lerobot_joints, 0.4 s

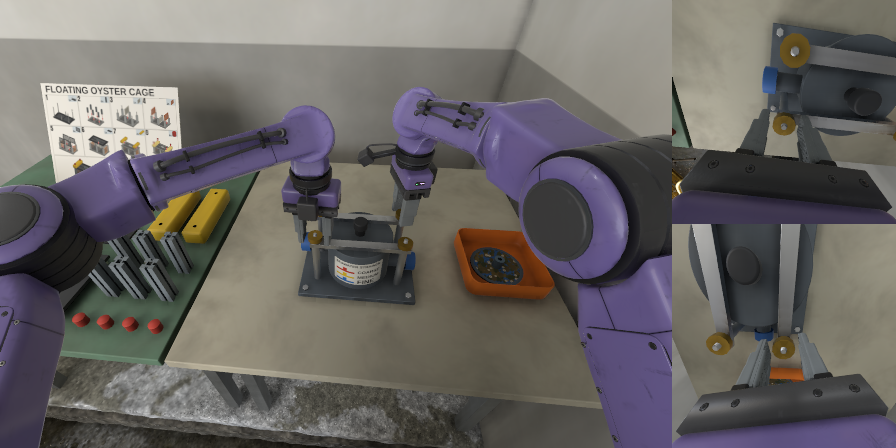R joints 133 -11 4 59 30 -87 116, 622 -135 143, 0 0 -100, 99 16 0, 40. L joints 110 18 79 75 -35 -110 -97, 552 47 142, 0 0 -100, -14 -99 0, 40. Torso joints 614. Base. Camera 134 1 557, 74 1 -68, 1 -100 0
{"right_j1.pos": 133.0, "right_j2.pos": -10.6, "right_j3.pos": 4.3, "right_j4.pos": 59.4, "right_j5.pos": 29.5, "right_j6.pos": -86.6, "right_j7.pos": 115.5, "right_grip.pos": 43, "left_j1.pos": 109.7, "left_j2.pos": 17.9, "left_j3.pos": 78.8, "left_j4.pos": 75.4, "left_j5.pos": -35.2, "left_j6.pos": -109.6, "left_j7.pos": -97.0, "left_grip.pos": 43, "t1.pos": 614.4, "forward.pos": 0.0, "left.pos": 0.0, "turn_left.pos": 0.0}

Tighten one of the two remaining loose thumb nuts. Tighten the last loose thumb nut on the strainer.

{"right_j1.pos": 131.7, "right_j2.pos": -3.4, "right_j3.pos": 16.0, "right_j4.pos": 59.2, "right_j5.pos": 15.4, "right_j6.pos": -87.3, "right_j7.pos": 57.6, "right_grip.pos": 43, "left_j1.pos": 119.7, "left_j2.pos": 14.8, "left_j3.pos": 64.3, "left_j4.pos": 75.5, "left_j5.pos": -27.4, "left_j6.pos": -98.7, "left_j7.pos": -41.0, "left_grip.pos": 43, "t1.pos": 614.0, "forward.pos": 0.0, "left.pos": 0.0, "turn_left.pos": 0.0}
